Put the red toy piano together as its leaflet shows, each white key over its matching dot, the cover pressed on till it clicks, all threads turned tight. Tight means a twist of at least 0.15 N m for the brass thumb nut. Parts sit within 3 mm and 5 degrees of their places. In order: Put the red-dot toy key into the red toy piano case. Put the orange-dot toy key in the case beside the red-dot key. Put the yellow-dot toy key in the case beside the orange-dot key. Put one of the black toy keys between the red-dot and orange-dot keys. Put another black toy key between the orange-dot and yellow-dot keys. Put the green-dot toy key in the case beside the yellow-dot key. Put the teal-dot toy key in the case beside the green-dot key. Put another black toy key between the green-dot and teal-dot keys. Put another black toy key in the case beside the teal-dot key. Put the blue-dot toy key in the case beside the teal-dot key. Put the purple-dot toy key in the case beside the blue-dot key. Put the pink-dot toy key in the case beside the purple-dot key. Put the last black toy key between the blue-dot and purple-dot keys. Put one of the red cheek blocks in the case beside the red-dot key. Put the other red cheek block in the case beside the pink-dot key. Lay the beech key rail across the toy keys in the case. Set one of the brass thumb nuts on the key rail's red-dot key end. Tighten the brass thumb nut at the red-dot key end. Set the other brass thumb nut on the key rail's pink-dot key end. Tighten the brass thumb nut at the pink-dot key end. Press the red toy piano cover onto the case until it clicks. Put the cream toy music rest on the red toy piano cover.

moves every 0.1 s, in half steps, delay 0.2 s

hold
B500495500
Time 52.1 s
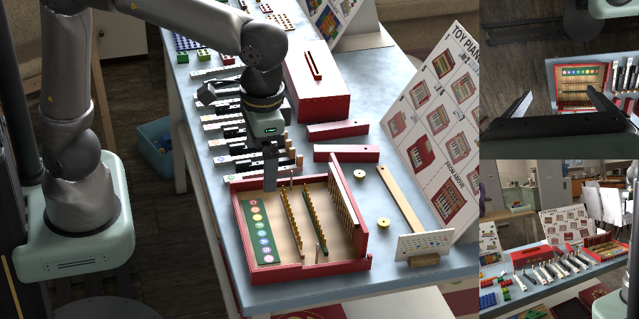C538 R507695495500600500477500597110e427632538

B500484500
B500474500
B500474500
B500485500
hold
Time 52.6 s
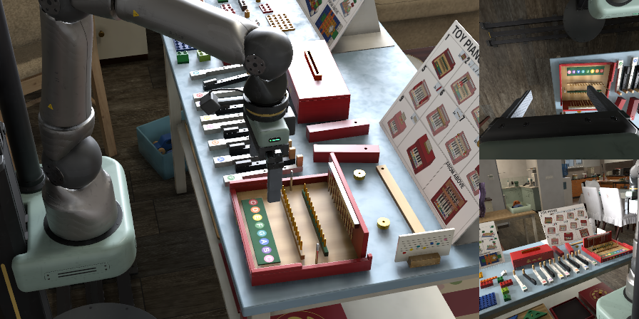C538 R509695486500600500477500597110e429632529

hold
hold
hold
hold
hold
R497506520500500500460
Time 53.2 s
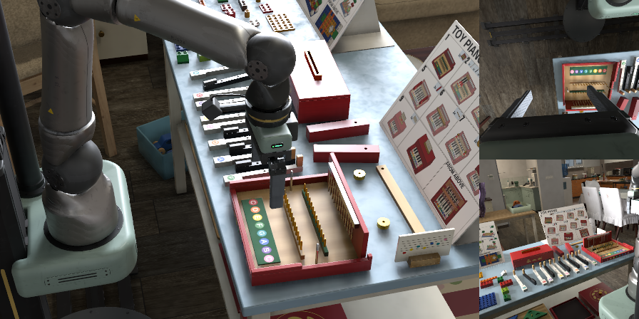C538 R509695485500600500477500597110e430632528

R494514544500500500460
R489522572500500500460
R486528591500500500460
R484530601500500500466
R486530601
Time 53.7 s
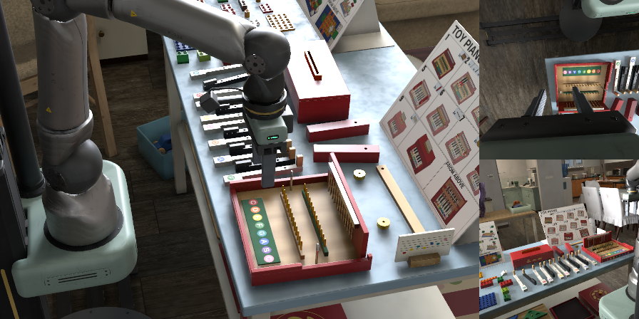C538 R508699497500600500477500597037e426631531

R486530601
R484532601
R484532601
R486530599
R486530599
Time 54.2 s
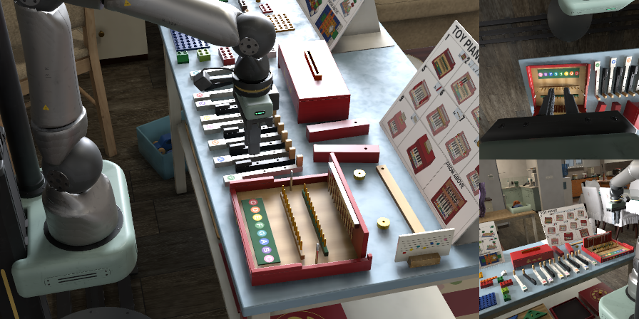C538 R503708528500600500477500597018e415630538

R486532601
R484532601
R484530601
R486530599
R486530599
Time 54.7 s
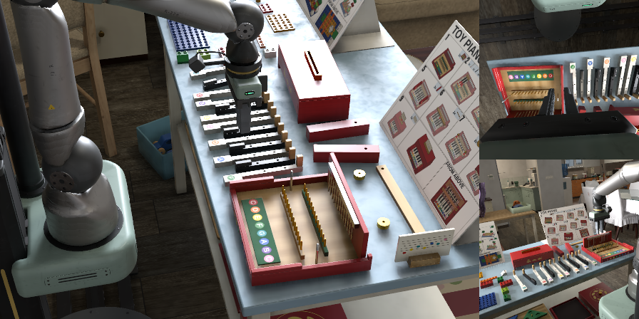C538 R498717557500600499477501597018e414630539

R486532601
R484532601
R486530599
R486530599
R486532601
